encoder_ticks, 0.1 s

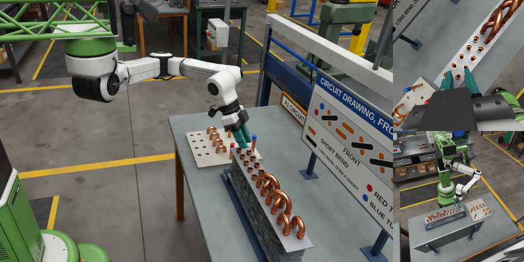R joints -57 79 87 115 -74 -68 -17, 798 -76 238, 37 -34 -87, -65 -76 2, 29. Torso joints 489. Base. Camera 426 -890 856, 20 81 -55, 97 -22 2
1394,2945,3040,3353,1209,1272,1857,29,489,0,0,2048

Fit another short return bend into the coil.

1315,2935,3063,3377,1252,1271,1809,29,488,0,0,2048
